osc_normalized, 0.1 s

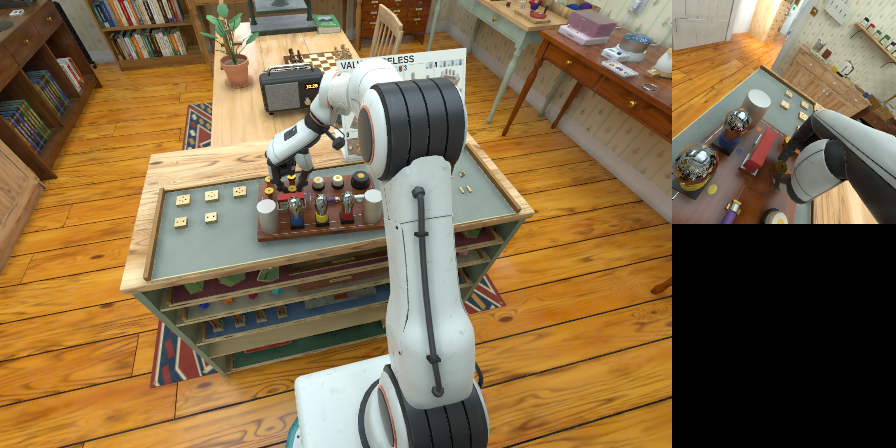R 661 115 59, -1 0 -100, 10 99 0, 5, tips 18 48 176, 23 86 177, 9 62 92, -14 58 82, -30 58 75. Base. Camera 17 139 673, 62 -14 -77, -23 -97 0

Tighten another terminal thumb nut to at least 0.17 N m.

[0.000, 0.000, 0.000, 0.000, 0.000, -0.091, 1.00, 0.008, -0.001, -0.001, 0.000, 0.000, 0.000, 0.000, 0.007, -0.006, 0.001, 0.005, -0.006, -0.002, 0.003, -0.006, 0.000, 0.000, 0.000]
